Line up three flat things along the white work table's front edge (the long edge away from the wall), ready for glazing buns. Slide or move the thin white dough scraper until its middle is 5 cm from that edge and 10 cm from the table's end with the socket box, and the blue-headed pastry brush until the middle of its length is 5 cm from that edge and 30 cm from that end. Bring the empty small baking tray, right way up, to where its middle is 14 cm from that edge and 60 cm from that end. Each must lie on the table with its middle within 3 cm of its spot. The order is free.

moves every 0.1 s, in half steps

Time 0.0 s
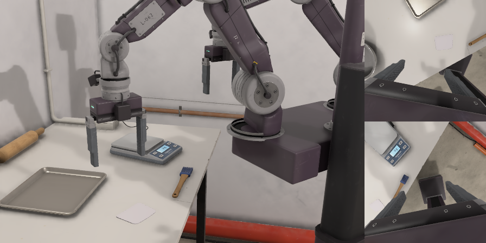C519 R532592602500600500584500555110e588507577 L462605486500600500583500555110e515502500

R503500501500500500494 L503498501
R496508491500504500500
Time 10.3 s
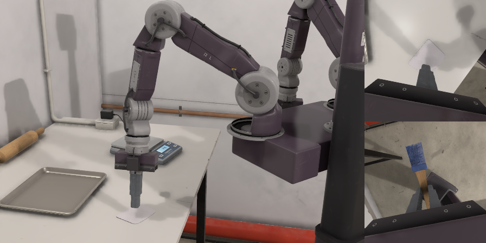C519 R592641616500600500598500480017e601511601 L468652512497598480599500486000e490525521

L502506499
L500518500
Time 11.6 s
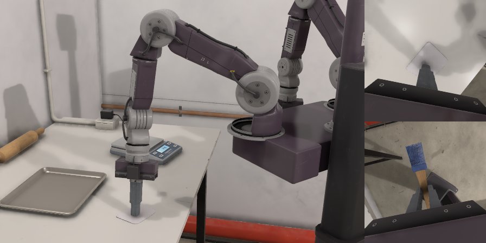C519 R592641616500600500598500480017e601512601 L468658512496598480599501485000e487530522

L516506523499494498500
L525506541500492500500
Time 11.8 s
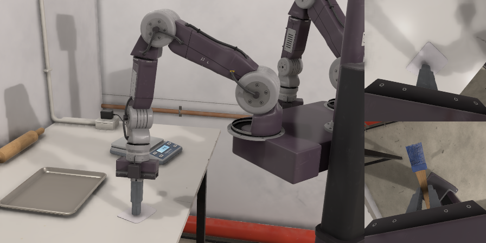C519 R592641616500600500598500480017e601511601 L469658514497598479599500486000e487530524

L530506552500490500500
L533506557502490499500
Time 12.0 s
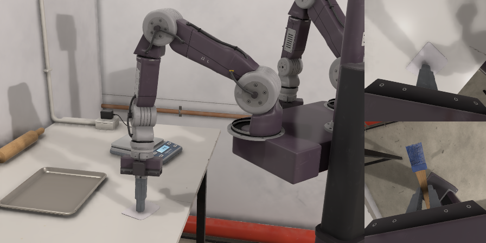C519 R592641616500600500598500480017e601511601 L471658519497598479599501490000e489530528

L533506557502488499500
L533506557502488499500
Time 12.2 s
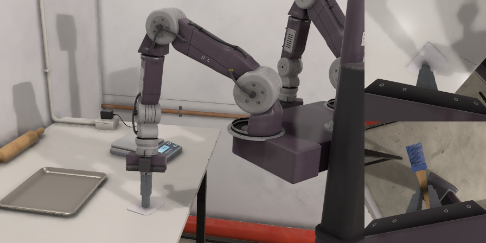C519 R592641616500600500598500480017e601511601 L475658525498598479600501494000e490530533

L532506555502488499500
L532506555502490499500
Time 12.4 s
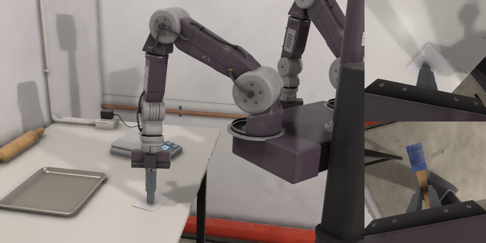C519 R592641616500600500598500480017e601511601 L478658531499598479600501498000e493530538

L532506555502490499500
L535506556501488497500
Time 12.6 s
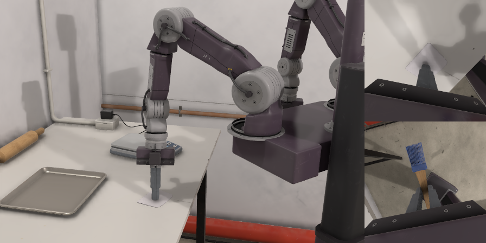C519 R592641616500600500598500480017e601511601 L481658536499598479600501502000e495530542

L534506554501488497500
L532506555502490499500
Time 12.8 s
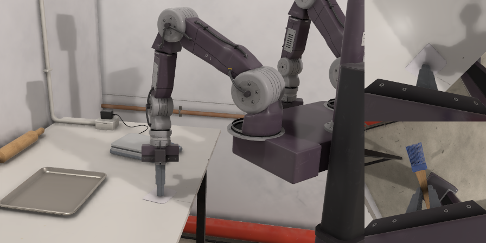C519 R592641616500600500598500480017e601511601 L484658542501598478600501506000e498530546

L531508557502490499500
L532506555502488499500
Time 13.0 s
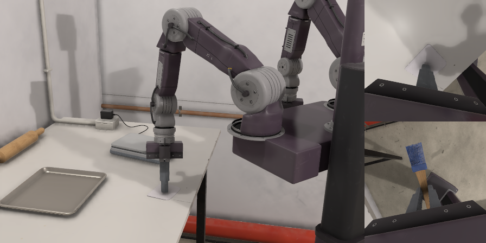C519 R592641616500600500598500480017e601511601 L487658548501598478600501510000e501531550

L532506555503488498500
R500500500 L532506555502488499500
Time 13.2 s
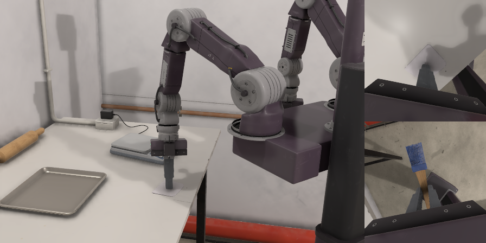C519 R592641616500600500598500480017e601511601 L490658552502598479599501513000e503531553

L532506555502488499500
L532508558502490499500
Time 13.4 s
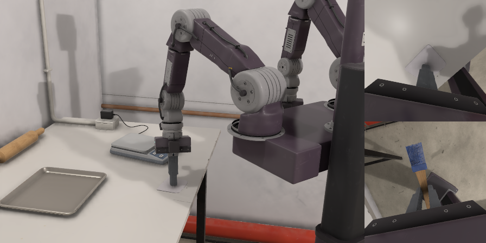C519 R592641616500600500598500480017e601512601 L494658559503598479598501518000e506532557

L531508557502490499500
L531506557502490499500
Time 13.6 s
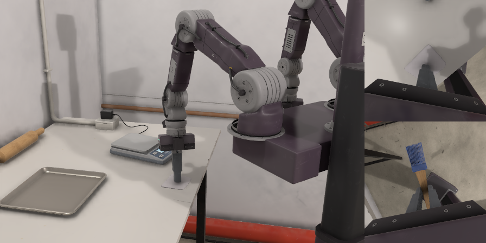C519 R592641616500600500598500480017e601512601 L497658565504598479598501522000e509533560

L531506557502488499500
L529508558501490497500
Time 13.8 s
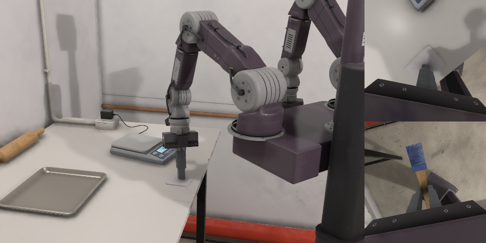C519 R592641616500600500598500480017e601512601 L500658571504598480597501526000e512534562

L529508558501492497500
L527506559502492499500
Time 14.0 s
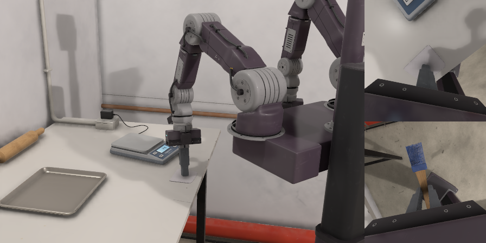C519 R592641616500600500598500480017e601512601 L503658577505598479596501529000e514536565

L524506558502494499500
L520506559502496499500
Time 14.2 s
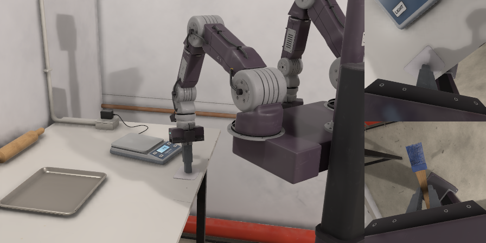C519 R592641616500600500598500480017e601512601 L505658583506598480595501531000e517537567

L518506560502496499500
L518506560
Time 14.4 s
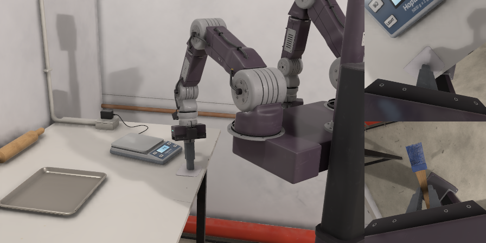C519 R592641616500600500598500480017e601512601 L507658589506598479595501532000e519540569

L517506561
L515506562506500501500
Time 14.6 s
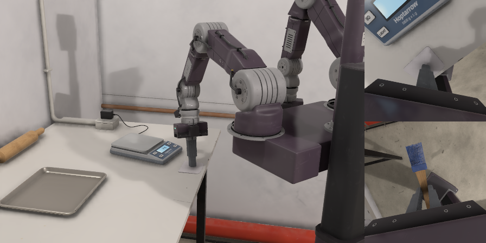C519 R592641616500600500598500480017e601512601 L509658595506598479594501533000e521543571

L515506562508500502500
L515508562511500502500
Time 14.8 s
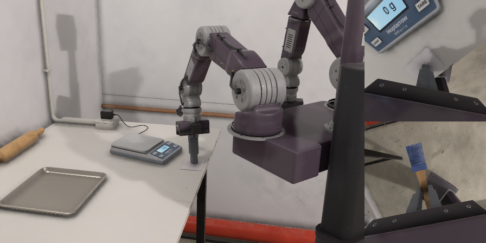C519 R592641616500600500598500480017e601512601 L510658602505598481594501533000e523546573

L515508565518500505500
L515508565523500506500
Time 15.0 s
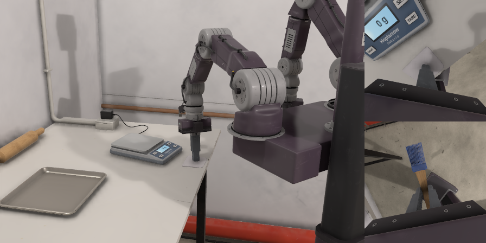C519 R592641616500600500598500480017e601512601 L512658608504599486594501533000e525547574

L516508567527500508500
L516508567528500510500
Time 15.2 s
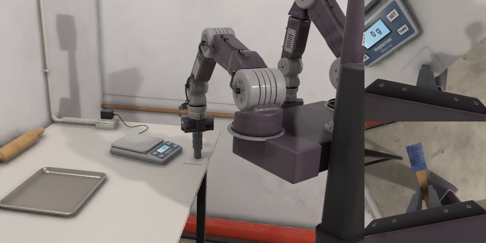C519 R592641616500600500598500480017e601512601 L513658615501600496594501533000e527546575

L515506565527500508500
L515504565523500506500
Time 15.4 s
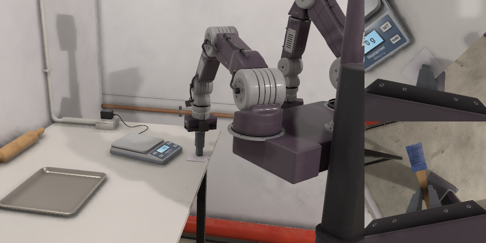C519 R592641616500600500598500480017e601512601 L515658622497600505594501533000e529546575

L513506566518500505500
L512506564512500504500
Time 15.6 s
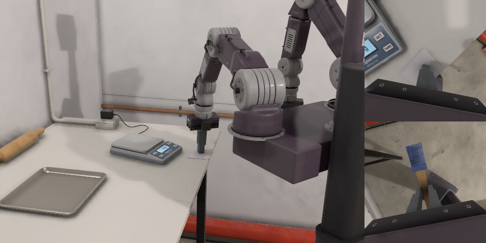C519 R592641616500600500598500480017e601512601 L517658629496599511594501533000e531547576

L512506564508500502500
L512506564508502502500
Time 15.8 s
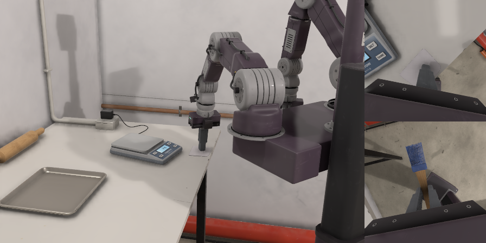C519 R592641616500600500598500480017e601512601 L518658635495599513594501533000e532551577

L511506563509502503500
L511504563514500503500
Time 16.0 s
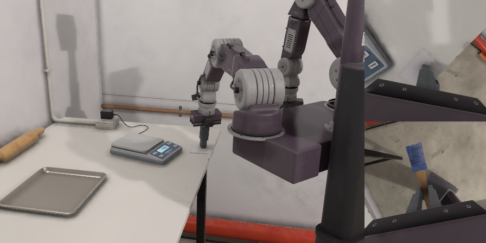C519 R592641616500600500598500480017e601511601 L519658642494599516595501533000e534556579

L509506564519500507500
L508506567526500509500
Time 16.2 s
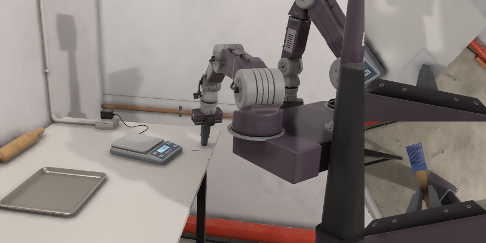C519 R592641616500600500598500480017e601512601 L520658648492597522594500533000e535560579

L510506565530500509500
L508506567534500511500
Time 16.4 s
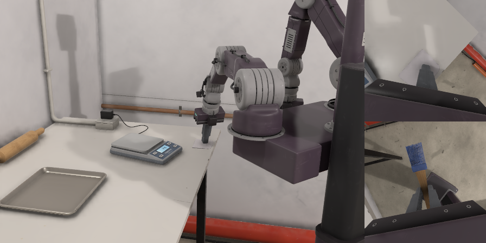C519 R592641616500600500598500480017e601512601 L521658655489594531594500533000e537561580

L507506565535500513500
L508506559534500511500
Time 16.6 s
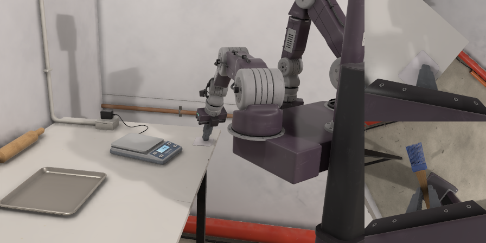C519 R592641616500600500598500480017e601512601 L522657662484589542594501533000e539562580

L508506555530500509500
L507506550523500506500
